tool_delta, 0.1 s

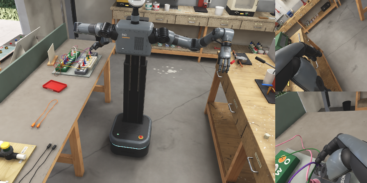R -441 975 2174, -74 65 -20, -10 19 98, 0, tips 17 33 124, 24 54 125, 6 44 68, -13 40 62. L 596 698 1365, 0 100 0, 14 0 99, 96, tips 17 13 122, 29 -106 123, 6 -107 125, -18 -107 121. Base. Camera 1057, 3 56 83, 100 -5 0

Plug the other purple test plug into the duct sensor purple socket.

R500501500500500500511t500493500i501511500m500500506r500500504 L500500500 B500500500
